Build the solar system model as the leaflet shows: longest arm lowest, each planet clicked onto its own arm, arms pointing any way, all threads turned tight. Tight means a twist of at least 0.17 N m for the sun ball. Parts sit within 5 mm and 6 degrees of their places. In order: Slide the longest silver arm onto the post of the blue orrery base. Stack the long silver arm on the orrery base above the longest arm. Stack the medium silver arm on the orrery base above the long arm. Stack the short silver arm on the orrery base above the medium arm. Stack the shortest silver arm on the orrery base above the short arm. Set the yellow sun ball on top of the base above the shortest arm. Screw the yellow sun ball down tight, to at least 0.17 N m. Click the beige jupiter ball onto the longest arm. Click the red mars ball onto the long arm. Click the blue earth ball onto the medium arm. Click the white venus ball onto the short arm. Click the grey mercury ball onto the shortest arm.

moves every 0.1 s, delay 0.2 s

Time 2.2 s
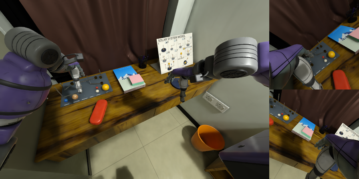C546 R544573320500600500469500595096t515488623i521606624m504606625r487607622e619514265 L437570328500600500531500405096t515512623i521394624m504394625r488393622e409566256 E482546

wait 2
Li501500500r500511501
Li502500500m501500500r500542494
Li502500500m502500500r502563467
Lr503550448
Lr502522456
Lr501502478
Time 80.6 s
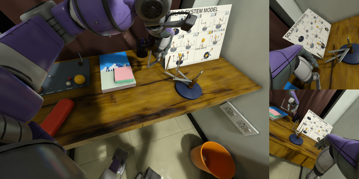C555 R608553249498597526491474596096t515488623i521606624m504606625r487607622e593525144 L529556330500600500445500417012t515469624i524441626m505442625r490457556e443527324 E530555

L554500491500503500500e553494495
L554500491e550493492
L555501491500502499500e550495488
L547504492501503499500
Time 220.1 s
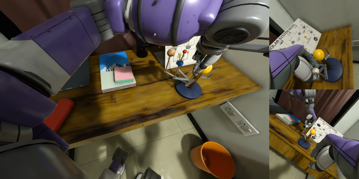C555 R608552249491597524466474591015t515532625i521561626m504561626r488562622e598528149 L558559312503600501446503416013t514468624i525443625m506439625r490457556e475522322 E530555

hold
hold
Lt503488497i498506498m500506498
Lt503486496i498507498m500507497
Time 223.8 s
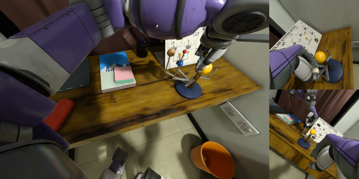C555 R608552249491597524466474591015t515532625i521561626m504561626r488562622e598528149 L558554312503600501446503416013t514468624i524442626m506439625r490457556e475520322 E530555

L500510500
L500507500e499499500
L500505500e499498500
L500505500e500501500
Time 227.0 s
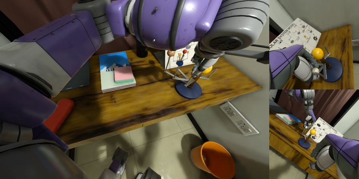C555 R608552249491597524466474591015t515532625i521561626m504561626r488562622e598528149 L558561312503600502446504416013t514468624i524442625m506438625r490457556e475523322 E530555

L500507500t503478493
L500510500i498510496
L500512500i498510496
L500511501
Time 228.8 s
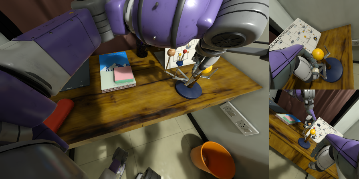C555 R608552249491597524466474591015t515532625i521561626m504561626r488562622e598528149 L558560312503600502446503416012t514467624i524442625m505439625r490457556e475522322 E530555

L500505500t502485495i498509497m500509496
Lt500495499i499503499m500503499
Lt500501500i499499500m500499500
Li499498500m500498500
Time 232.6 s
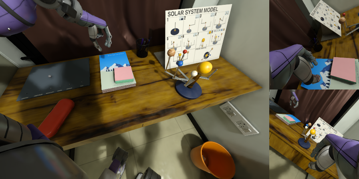C555 R608552249491597524466474590015t515532625i521561626m504561626r488562622e598528149 L461556348502600501439502421028t515475625i524431626m506431625r490460566e386521285 E530555

L444500503500502501500e489499471
L442501501e491500473
L442501500500501501500e493504477
L443502498500502501500
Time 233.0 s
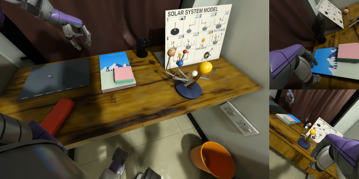C555 R608552249491597524466474591015t515532625i521561626m504561626r488562622e598528149 L438555350502600501437501423028t515475625i524431626m506431625r490460566e380521271 E530555

L443504496
L443507495500502501500
L445509494
L444513493500501501500
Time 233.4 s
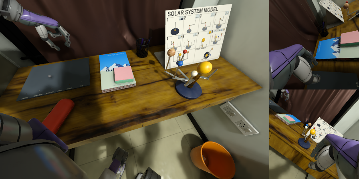C555 R608552249491597524466474591015t515532625i521561626m504561626r488562622e598528149 L413556349501600500435501424028t515475625i524431626m506431625r490460566e377522262 E530555

L446517492499501501500
L450523491499502501500
L455530491e500511497
L465539493
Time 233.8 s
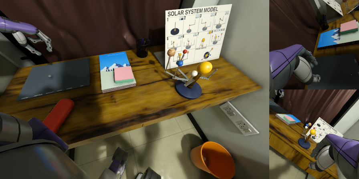C555 R608552249491597524466474591015t515532625i521561626m504561626r488562622e598528149 L390562346501600500434501425028t515475625i524431626m506431625r490460566e377523257 E530555

L474546495
L487541497500501501500
L495533499
L500518500
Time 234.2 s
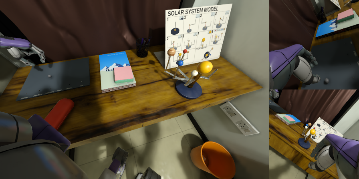C555 R608552249491597524466474591015t515532625i521561626m504561626r488562622e598528149 L375576343501600500433500426028t515475625i524431626m506431625r490460566e377527257 E530555

hold
hold
hold
L500500500
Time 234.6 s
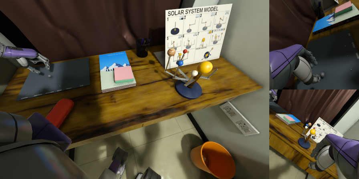C555 R608552249491597524466474591015t515532625i521561626m504561626r488562622e598528149 L374586342500600500432500427028t515475625i524431626m506431625r490460566e377529258 E530555

L500501500
L500507500
L501514500
L501520500
L500523500
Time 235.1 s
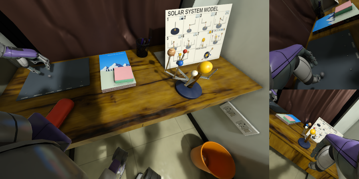C555 R608552249491597524466474591015t515532625i521561626m504561626r488562622e598528149 L374587342500600500432500427028t515475625i524431626m506431625r490460566e377530258 E530555

L500519500
L500514500
L500507500
hold
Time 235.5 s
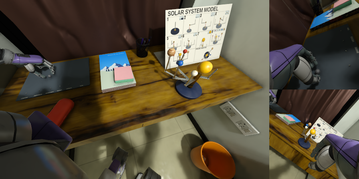C555 R608552249491597524466474591015t515532625i521561626m504561626r488562622e598528149 L374595342500600500432500427028t515475625i524431626m506431625r490460566e377532259 E530555

L500500500
Lt500497500i500504500m500503500
Lt500495500i500507500m500505500
Lt500495500m500505500
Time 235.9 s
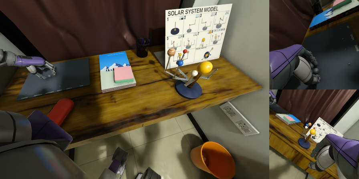C555 R608552249491597524466474591015t515532625i521561626m504561626r488562622e598528149 L374597342500600500432500427028t515475625i524431626m506432625r490460566e377532259 E530555

Lt500495500i500507499m500505500
Lt500496500i500507500m500505500
Lt500495500i500506500m500505500
Lt500495500i500506500m500505500
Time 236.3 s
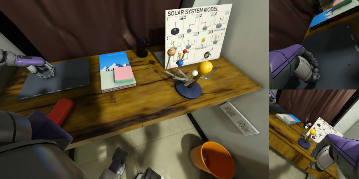C555 R608552249491597524466474591015t515532625i521561626m504561626r488562622e598528149 L374597342500600500432500427015t515469625i524440625m506438625r490460566e377532259 E530555

Lt500500499i500501499m500505500
Lt500500499m500505500
Lt501492498i499505499m500502499
Lt501485497i499507499m500502498r500500497
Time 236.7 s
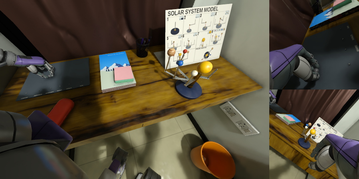C555 R608552249491597524466474591015t515532625i521561626m504561626r488562622e598528149 L374597342500600500432500427010t515468625i524443626m506443626r490460566e377532259 E530555

Lt501485496i499507498
Lt501488496i498507497m499504497r500500497
Lt502489497i498508497r500500497
hold
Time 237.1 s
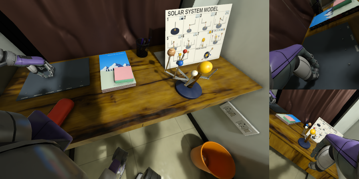C555 R608552249491597524466474591015t515532625i521561626m504561626r488562622e598528149 L374597342500600500432500427007t514465624i525444626m507442625r490460563e377532259 E530555

Lt503489497m500504499r500500497
hold
L500499500m500503499r500499497
L500489500
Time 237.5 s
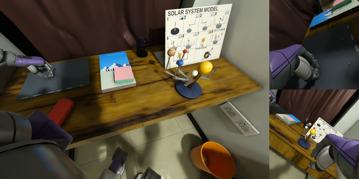C555 R608552249491597524466474591015t515532625i521561626m504561626r488562622e598528149 L374597342500600500432500427006t514465624i525444626m506444625r490460560e377532259 E530555

L501476500
L505461500r500499499
L510452501
L519450502
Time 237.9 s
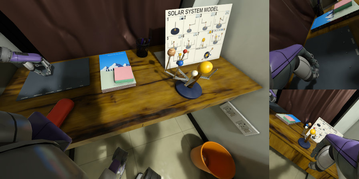C555 R608552249491597524466474591015t515532625i521561626m504561626r488562622e598528149 L374590342500600500432500427006t514465625i525444626m506444625r490459557e377531258 E530555

L529452502t503487496i497509497m500504498r500499499e499491494
L537459502t504485495i497510496m500505498
L543464503
L549470502i497511496
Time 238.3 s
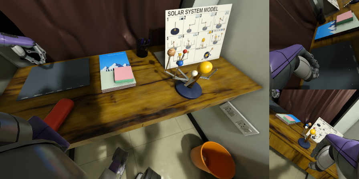C555 R608552249491597524466474591015t515532625i521561626m504561626r488562622e598529149 L383570343500600500432500427006t514465624i524444626m506444625r490457556e376526256 E530555

L551476502t503485495
L554480501
L555484501e502497512
L556486500e502500514
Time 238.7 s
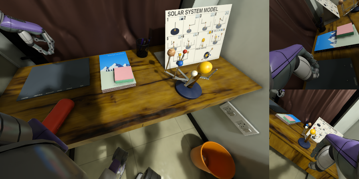C555 R608552249491597524466474591015t515532625i521561626m504561626r488562622e598528149 L404558344499600500432499427006t515465624i524443626m506444625r490457556e376522256 E530555

L556488500
L556491500
L557494499
L556494498
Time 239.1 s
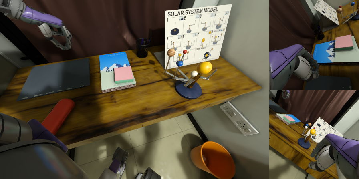C555 R608552249491597524466474591015t515532625i521561626m504561626r488562622e598528149 L427553344499600500432500427006t515465624i524443626m506444625r490457556e378521262 E530555

L556495497
L558497496
L557499496
L558499496
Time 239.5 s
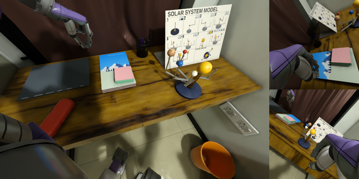C555 R608552249491597524466474591015t515532625i521561626m504561626r488562622e598528149 L451551343500600500432499427006t515465624i524443626m506444625r490457556e381520275 E530555

L557499495
L558499494
L557500494e538504544
L557500493e542501541
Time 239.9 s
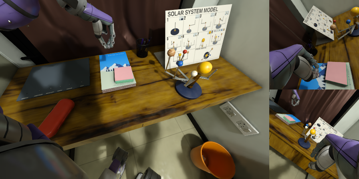C555 R608552249491597524466474591015t515532625i521561626m504561626r488562622e598528149 L474550341500600500432499427006t515465624i524443626m506444625r490457556e390522292 E530555

L557500493
L557500492
L556501491
L557500490
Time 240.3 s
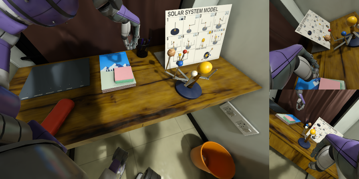C555 R608552249491597524466474591015t515532625i521561626m504561626r488562622e598528149 L498550339500600499432499427006t515465624i524443626m506444625r490457556e407523309 E530555

L556500490e555497522
L557500489e556493517
L557500489
L556499488501500499500
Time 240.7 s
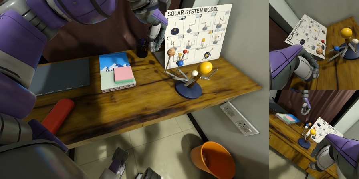C555 R608552249491597524466474591015t515532625i521561626m504561626r488562622e598528149 L522550335500600499432499427006t515465624i524443626m506444625r490457556e429523321 E530555

L556501487
L556500487
L555500487e556494495
L554500486e554492491
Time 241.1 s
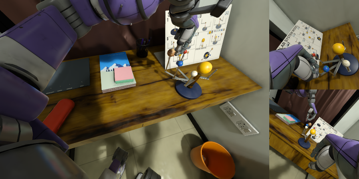C555 R608552249491597524466474591015t515532625i521561626m504561626r488562622e598528149 L546550330500600500432500427006t515465624i524443626m506444625r490457556e454522325 E530555

L554499485
L554501485
L552502485
L540507488
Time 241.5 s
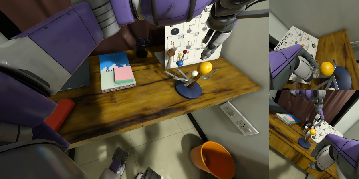C555 R608552249491597524466474591015t515532625i521561626m504561626r488562622e598528149 L568550324500600500432499427006t515465624i524443626m506444625r490457556e477519322 E530555

L526512492
L512510498
hold
hold
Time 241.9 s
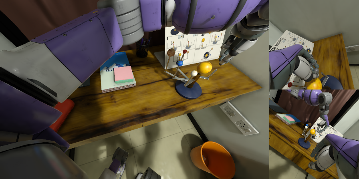C555 R608552249491597524466474591015t515532625i521561626m504561626r488562622e598528149 L583554320500600500432500427006t515465624i524443626m506444625r490457556e493520315 E530555

hold
L499504500500500501500
L500509500501500502500
L500512500501500502500e503501499
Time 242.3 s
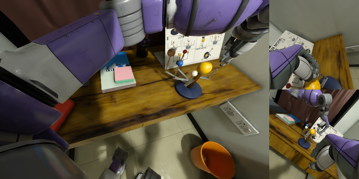C555 R608552249491597524466474591015t515532625i521561626m504561626r488562622e598528149 L584554320500600500432500427006t515465624i524443626m506444625r490457556e493521314 E530555

L500511500501500502500
L500508501
L500507500
L500506500
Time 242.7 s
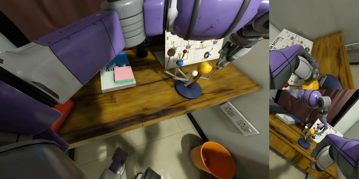C555 R608552249491597524466474591015t515532625i521561626m504561626r488562622e598528149 L584558320497600501432499427006t515465624i524443626m506444625r490457556e494521314 E530555

L500505500
Lt502486495i497512495m500504498
hold
hold
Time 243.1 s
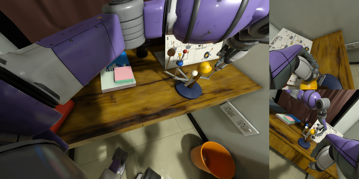C555 R608552249491597524466474591015t515532625i521561626m504561626r488562622e598528149 L584560320497600501432499427006t515465624i524443626m506444625r490457556e494523314 E530555

hold
L500504500t504480493i498514495m500506498
L500507500t504478492i497515494m500506497
L500509500
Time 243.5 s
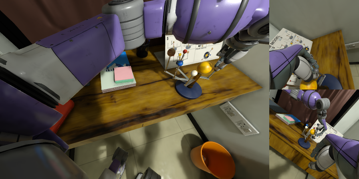C555 R608552249491597524466474591015t515532625i521561626m504561626r488562622e598528149 L584561320497600501432499427006t514466624i523444626m506444625r490457556e494523314 E530555

L499511500
hold
hold
L499504501
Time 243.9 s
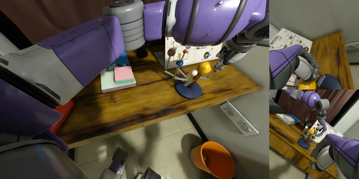C555 R608552249491597524466474591015t515532625i521561626m504561626r488562622e598528150 L584562320498600502432500427006t514465624i524444626m506444624r490457556e494524314 E530555

L498499501
L499495501
L499493500
L500494500
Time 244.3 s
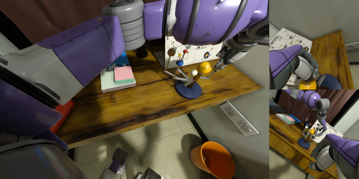C555 R608552249491597524466474591015t515532625i521561626m504561626r488562622e598528149 L584561320497600501432499427006t514465624i523444626m506444625r490457556e494523314 E530555

Lt504485495i498512495m499504498
L500499500
Lt505485495
hold
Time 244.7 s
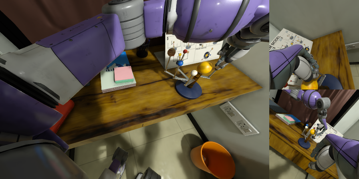C555 R608552249491597524466474591015t515532625i521561626m504561626r488562622e598528149 L584559320497600501432499427006t513465624i524444626m506444625r490457556e494522314 E530555

hold
hold
L500503500t505484495i497513495m500505498
L500505500t503487496i498510496m500504498
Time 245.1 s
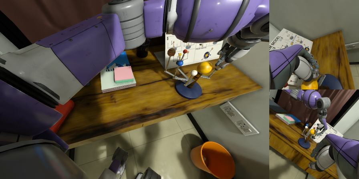C555 R608552249491597524466474591015t515532625i521561626m504561626r488562622e598528149 L584559320497600501432499427006t514465624i524444626m506444625r490457556e494522314 E530555

Lt501496499i499503499m500501500
Lt500501500i499499500m500499500
L500500500t500501500i499498500m500498500
Lt500501500i500498500m500498500
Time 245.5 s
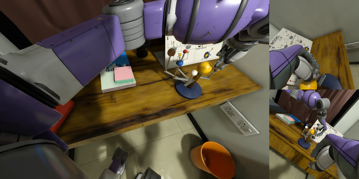C555 R608552249491597524466474591015t515532625i521561626m504561626r488562622e598528149 L584561320497600501432499427007t514466624i525444626m506444625r490457556e494523314 E530555

Lt500502500i500498500m500497500
Lt501505500i500493500m500494500r500501502
Lt501508499i499489499m500490500r500501505
Lt501506500i499491500r500501505
